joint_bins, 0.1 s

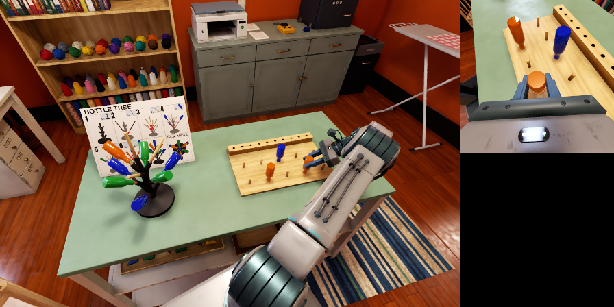R joints 74 72 14 57 26 83 -135, 393 -475 82, 40 65 -65, 85 -53 0, 32. Torso joints 554. Base. Head -28 46. Camera -22 112 788, 62 -33 -71, -47 -88 -1

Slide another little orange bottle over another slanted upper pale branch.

128 124 129 131 128 129 129 52 128 128 128 128 128 128
